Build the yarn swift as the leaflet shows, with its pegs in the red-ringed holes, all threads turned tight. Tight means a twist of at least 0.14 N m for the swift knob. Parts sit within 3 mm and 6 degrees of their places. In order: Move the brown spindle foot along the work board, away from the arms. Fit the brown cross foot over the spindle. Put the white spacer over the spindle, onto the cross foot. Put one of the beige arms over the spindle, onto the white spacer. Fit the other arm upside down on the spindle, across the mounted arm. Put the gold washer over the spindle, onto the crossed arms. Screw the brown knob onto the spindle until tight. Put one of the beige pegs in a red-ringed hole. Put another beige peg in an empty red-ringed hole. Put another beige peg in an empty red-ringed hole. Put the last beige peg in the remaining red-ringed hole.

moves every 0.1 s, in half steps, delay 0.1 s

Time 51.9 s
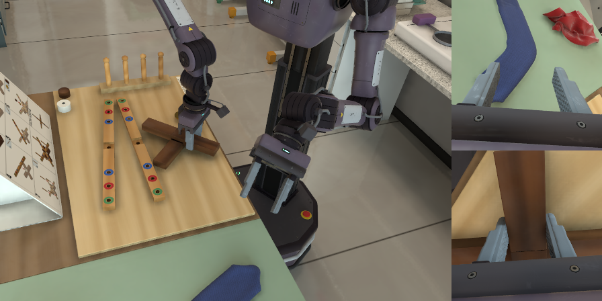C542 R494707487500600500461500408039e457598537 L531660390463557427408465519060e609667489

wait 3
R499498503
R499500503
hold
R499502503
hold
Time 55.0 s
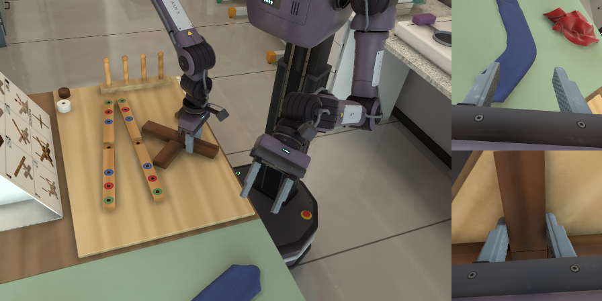C542 R494710487500600500461500408039e457600537 L531660390463557427408465519060e609667489

hold
hold
hold
R500500504500500500515
hold
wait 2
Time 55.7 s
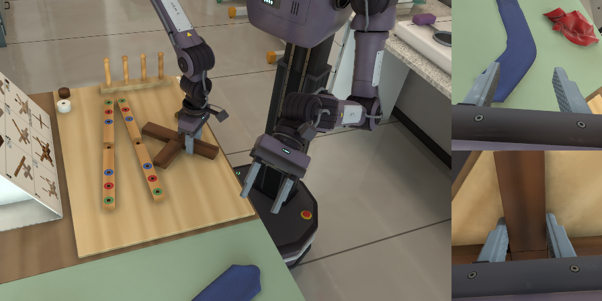C542 R494711487501600500460500408039e457600537 L531660390463557427408465519060e609667489

hold
hold
R500496500
R501486502
R499472503
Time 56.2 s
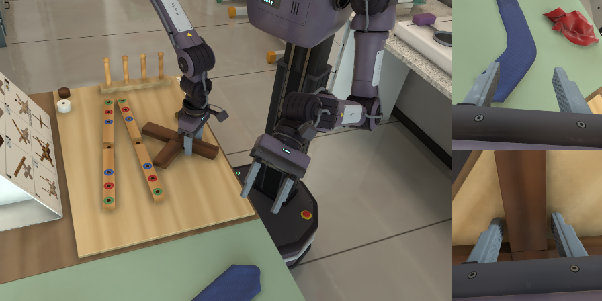C542 R494710487500600500461500408054e457600537 L531660390463557427408465519060e609667489

R497456502
R487450505500500500503
R467464514500502500500
R442482523500504500500
R416492531500506500500e467484551
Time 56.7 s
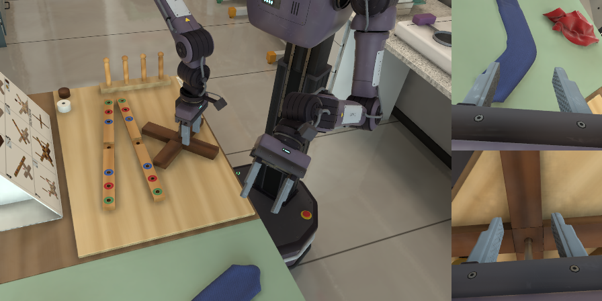C542 R489701489500600500460500409054e452594544 L531660390463557427408465519060e609667489

R399498536500508500503e466484558
R392500540500508500500e468490562
R389498539500508500500e471496562
R389498539500508500500e476494559
R391498538500508500500e483494548
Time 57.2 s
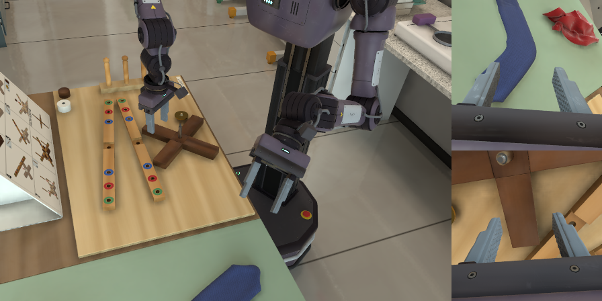C542 R460700499500600500453500412057e444591562 L531660390463557427408465519060e609667489

R391500538500508500500e483510551
R391498538501508502500e486518545
R392500540501508502500e490512535
R391498538500508500500
R391498538500508500500e495516519
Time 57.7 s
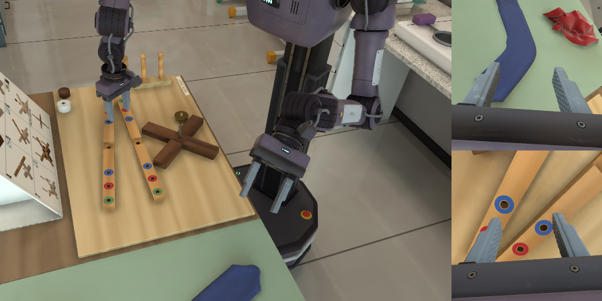C542 R430700510501600500447500415057e440593574 L531660390463557427408466519060e609666489

R394500539501508502500
R393498537501508502500
R396496535498508501500e502522487
R405498535498508501500
R420498529501506502500
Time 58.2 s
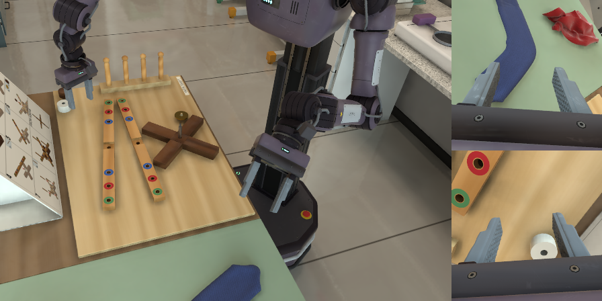C542 R400700520501600500440500420057e440598574 L531660390463557427408466519060e609667489

R446496519501504502500
R471498509
hold
R501496502
R504496503
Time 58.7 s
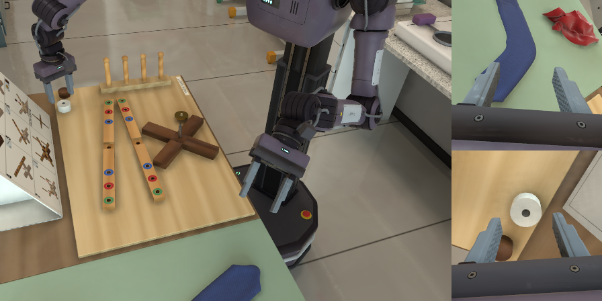C542 R389701523501600500438500421057e441600569 L531660390463557427408466519060e609667489

hold
hold
hold
R507498501
hold
R505498502
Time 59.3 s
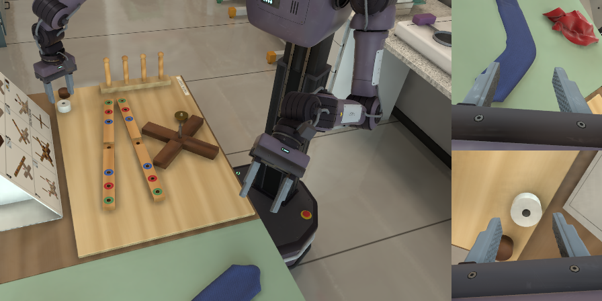C542 R390700523500600500438500421057e441600570 L531660390463557427408466519060e609667489

hold
hold
R504506500
R504514500
R504528500
R504536500
